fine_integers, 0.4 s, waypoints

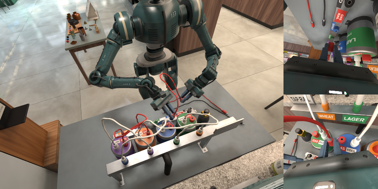R 526 -112 222, 68 37 -63, 47 -88 -1, 16. L 420 4 169, 2 -68 -73, 100 3 0, 16. Base. Camera 869 -318 868, -63 11 -76, 30 95 -10
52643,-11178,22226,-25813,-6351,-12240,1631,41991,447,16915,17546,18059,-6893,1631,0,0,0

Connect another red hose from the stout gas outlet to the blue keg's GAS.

55473,-13525,23026,-25658,-3906,-14721,33,44654,-6141,10915,13079,17683,-7379,0,-2,-2,0
